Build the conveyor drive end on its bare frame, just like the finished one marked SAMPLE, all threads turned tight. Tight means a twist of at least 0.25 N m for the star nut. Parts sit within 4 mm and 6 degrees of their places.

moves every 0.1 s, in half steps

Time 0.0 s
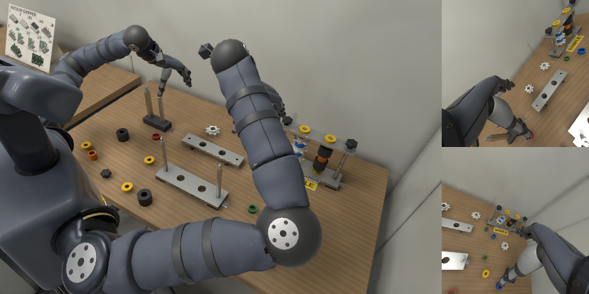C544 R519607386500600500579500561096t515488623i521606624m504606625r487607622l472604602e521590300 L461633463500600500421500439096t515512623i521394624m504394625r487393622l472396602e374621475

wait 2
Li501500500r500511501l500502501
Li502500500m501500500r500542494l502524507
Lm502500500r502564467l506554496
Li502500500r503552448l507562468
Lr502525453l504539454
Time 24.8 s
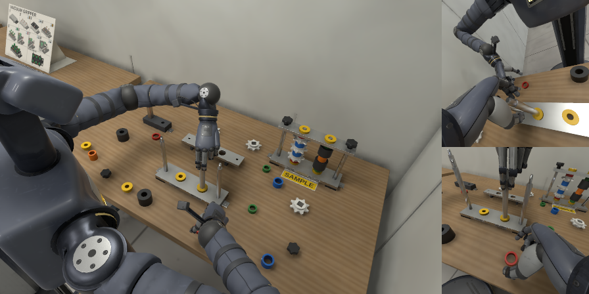C544 R486696371459587525552500585045t515505624i515588626m506543574r490540566l479539560e522624269 L486670410499600494502506600041t514482624i524425626m506425625r490460559l479461553e419643461

Lr500498505l500500503
Lr500501505l500499503
Ll500500503
Lr500501503
hold
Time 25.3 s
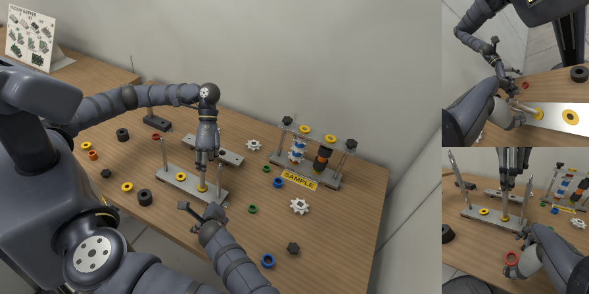C544 R486696371459587525552500585045t515505624i515588626m506543574r490540566l479539560e522624269 L486669410499600494502506600048t515485624i524422626m506422625r490460565l478461558e419643461

L500488500l500500501
L501468497e505478502
L499442498500496500500e505464504
L497418504500488500500e502454508
L489416522500480500500
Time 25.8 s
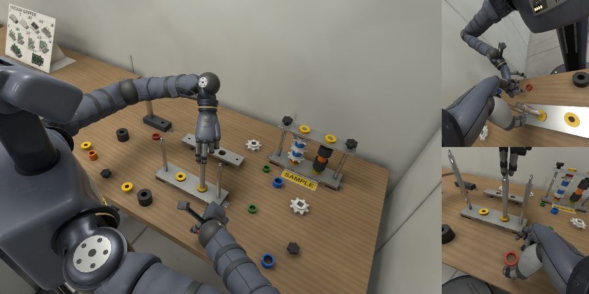C544 R486696371459587525552500585045t515505624i515588626m506543574r490540566l479539560e522624269 L486658410500600494498506600048t515485624i524422626m506422625r490460566l478461559e420636463

L478432551501474502500
L467460576501468502500
L459488591500466500500
L458506597502466499500
L456512598503466501500e414500527
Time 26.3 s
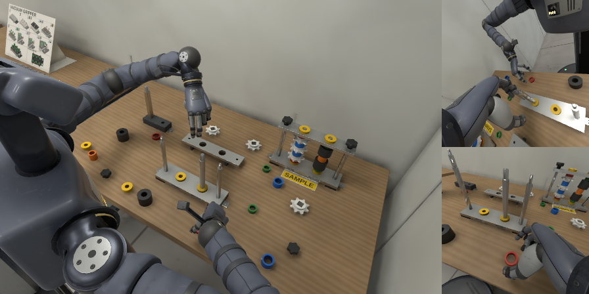C544 R486696371459587525552500585045t515505624i515588626m506543574r490540566l479539560e522624268 L478649430501600495469505595048t515485624i524422626m506422625r490460566l478461559e403633471

L458512597501468502500e411496522
L458512597501468502500
L457512600501466502500
L457512600503466501500
L459512599503468501500
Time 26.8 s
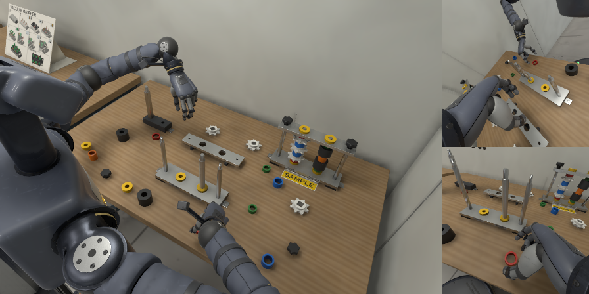C544 R486696371459587525552500585045t515505624i515588626m506543574r490540566l479539560e522624269 L466652457501600496441504581048t515485624i524422626m506422625r490460566l478461559e381633474

L458512597503468501500
L458512597503468501500
L458510597501468502500e452494497
L466508587501474502500e469492497
L477504570501486502500e487494498
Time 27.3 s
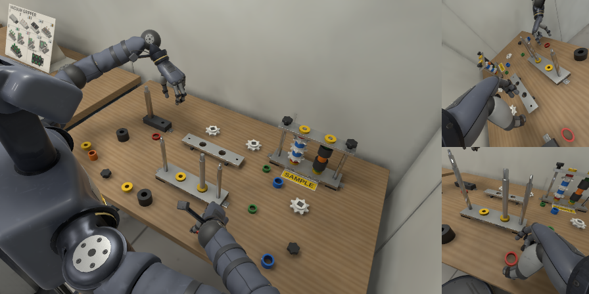C544 R486696371459587525552500585045t515505624i515588626m506543574r490540566l479539560e522623269 L455655483501600498421502561048t515485624i524422626m506422625r490460566l478461559e368632474

L489502545500494500500e500498500
L496500521e500500500
Le500500500
hold
hold
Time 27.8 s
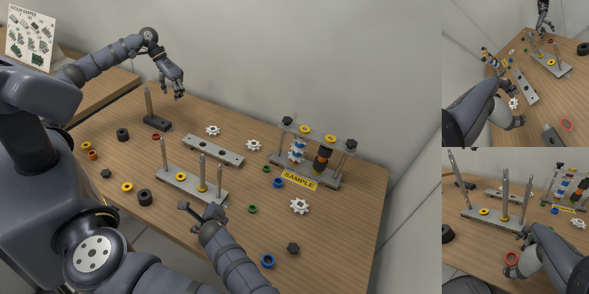C544 R486696371459587525552500585045t515505624i515588626m506543574r490540566l479539560e522623269 L453655489501600498419502559048t515485624i524422626m506422625r490460566l478461559e368632474

Lt500501500i500499500m500501500
Lt500506501i498492501m499510497
Lt500516501i495482501m498526481
Lt500523499i494480499m499532461
Lt501521498i494481497m501523456
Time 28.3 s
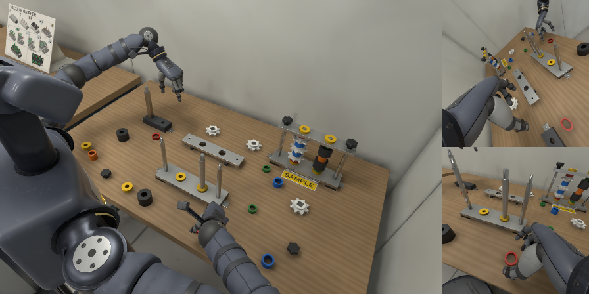C544 R486696371459587525552500585045t515505624i515588626m506543574r490540566l479539560e522623269 L453655489501600498419502559060t515503625i518403626m505452597r490460566l478461559e368632474

Li496489497m501510473
Lm501503490
Lm500500495
Lt500501500
hold
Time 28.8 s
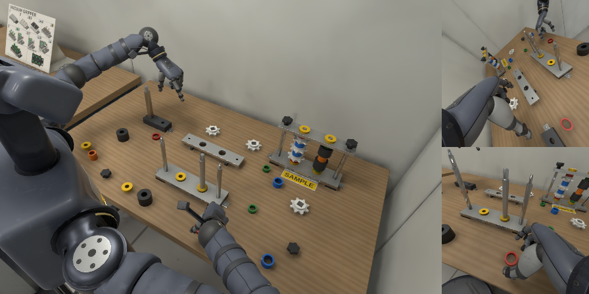C544 R486696371459587525552500585045t515505624i515588626m506543574r490540566l479539560e522623269 L453655489501600498419502559072t515512623i515394624m506456575r490460566l478461559e368632474

Le494480501
Le489466501
Le489466501
Re499500498 Le493470499
Le495472498
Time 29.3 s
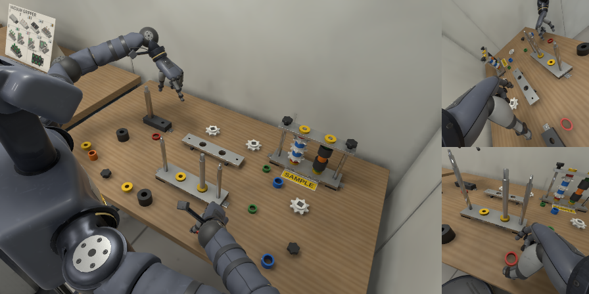C544 R486696371459587525552500586045t515505624i515588626m506543574r490540566l479539560e522624269 L453655489501600498419502559072t515513623i515394624m506456575r490460566l478461559e366625474

Le495472498
Le494468497
Le496470497
Le499472498
Le498472497
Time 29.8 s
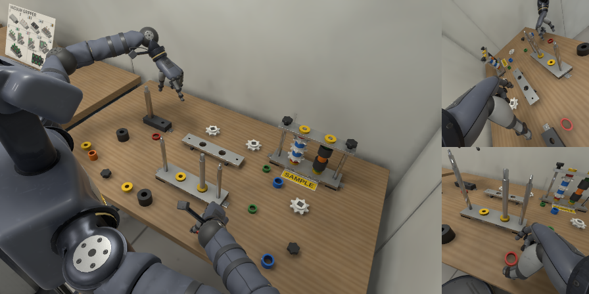C544 R486696371459587525552500585045t515505624i515588626m506543574r490540566l479539560e522624268 L453655489501600498419502559072t515513623i515394624m506456575r490460566l478461559e365617473

hold
hold
hold
hold
L483496514497498504500t500492502i500512502
L464492529492498507500t500486502i500518502
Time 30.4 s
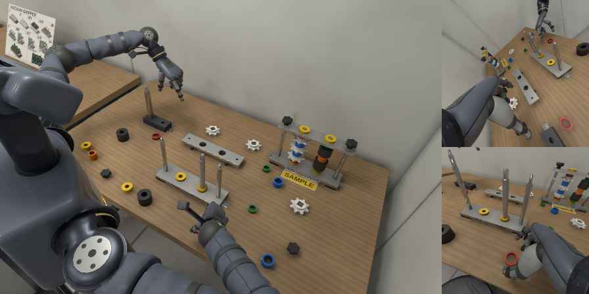C544 R486696371459587525552500585045t515505624i515588626m506543574r490540566l479539560e522624268 L452655490500600497419502558070t515511623i515397624m506456575r490460566l478461559e364615473

L448486543490496508500t500486501i500516501e496496500
L437484551491496509500t500490500i500512500e495490498
L432484554491496509500i500511500
L433490556490496508500i500505500
L435504557489496509500t499499498i499505500
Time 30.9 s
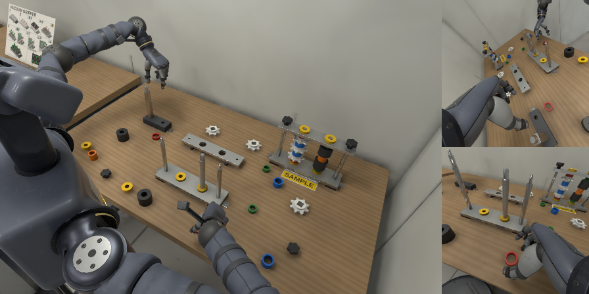C544 R486696371459587525552500585045t515505624i515588626m506543574r490540566l479539560e522624268 L435652503493599488416501555043t516496625i516419626m506456575r490460566l478461559e363614473

L441518554488496511500t499492499
L454526541488496511500t500489500
L470526528490496508500t500497500i500504500m500500499
L485516515496498505500t500494500i501510499m500500497r500500498l501500499
Lt500501500i500501500m501500500r499500500l501500500
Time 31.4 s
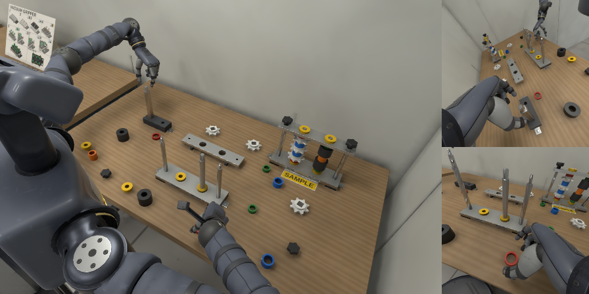C544 R486696371459587525552500585045t515505624i515588626m506543574r490540566l479539560e522624268 L424657513487597478414500552033t515488625i515424625m506456574r490460566l478461559e369617474

Lt501493499i501504499m501500500r500500499
Lt500498500i500495500m500500502r500500501
hold
hold
L500520500t500495500i500504500
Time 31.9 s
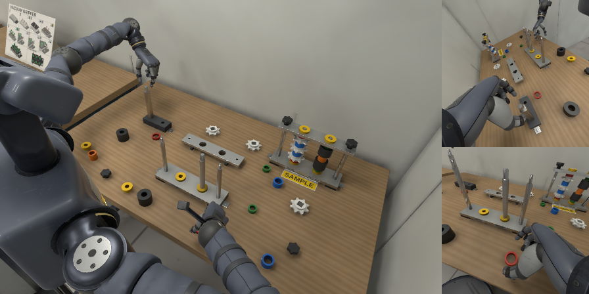C544 R486696371459587525552500585045t515505624i515588626m506543574r490540566l479539560e522624268 L424657513487597478415500552030t515485624i515423625m506456574r490460566l479461559e369617474

L500542500i500504500e499506503
L500552500498500501500t500495500i500504500e501512502
L500548500t500496500i500504500
L500536500t500496500
L500518500t500496500i500504500
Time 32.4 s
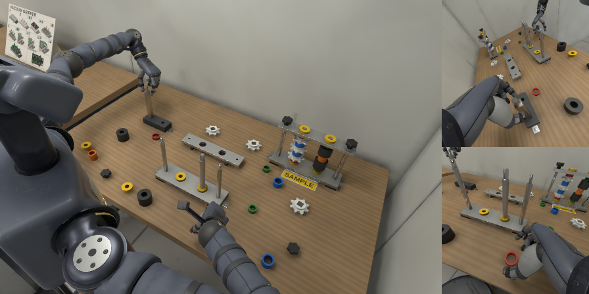C544 R486696371459587525552500585045t515505624i515588626m506543574r490540566l479539560e522624268 L424669513486596478414500552020t515478624i516428625m506456575r490460566l479461559e369620474

L500506500t500496500i500504500
Lt500496500
Lt500496500i500504500
Lt500496500i500504500
Lt500496500
